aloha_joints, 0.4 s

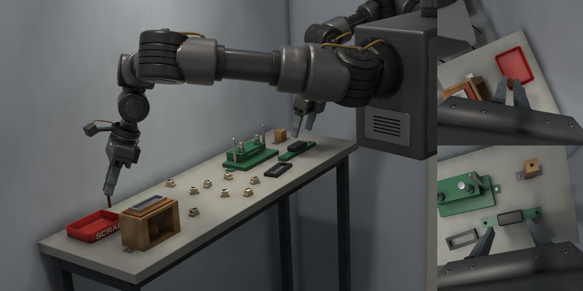R joints 98 19 -109 101 -66 -13 -22, 579 -121 77, 32 7 -95, 21 -98 0, 69. L joints 112 56 -127 89 -73 -10 5, 547 572 111, 17 34 -92, 90 -44 0, 14. Torso joints 741. Camera -863 1384 712, 74 -60 -31, -65 -76 -7
[1.952, 0.971, -2.224, 1.551, -1.279, -0.172, 0.092, 0.13, 1.708, 0.335, -1.896, 1.757, -1.153, -0.231, -0.379, 0.62, 0.741]

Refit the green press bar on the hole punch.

[1.952, 0.971, -2.224, 1.551, -1.279, -0.172, 0.092, 0.00, 1.656, 0.324, -1.914, 1.695, -1.109, -0.261, -0.433, 0.78, 0.741]
